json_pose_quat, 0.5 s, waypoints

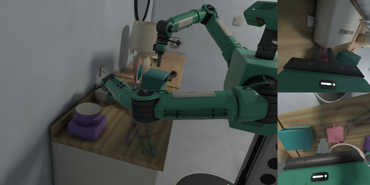R 515 -192 253, 0 0 -100, -1 100 0, 0. L 714 -78 36, 5 -66 -75, 2 -75 67, 27. Base. Camera 349 959 588, 20 -89 -41, -96 -27 12
{"right": {"position": [0.515, -0.192, 0.253], "rotation": [0.000, 0.007, -1.000, -0.002], "gripper": 0.000}, "left": {"position": [0.714, -0.078, 0.036], "rotation": [0.356, 0.934, 0.020, 0.017], "gripper": 0.027}, "base": [0.000, 0.000, 0.000]}

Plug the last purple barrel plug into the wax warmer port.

{"right": {"position": [0.515, -0.191, 0.252], "rotation": [0.001, -0.124, -0.992, -0.001]}, "left": {"position": [0.693, -0.031, 0.062], "rotation": [0.323, 0.941, 0.083, 0.051]}}
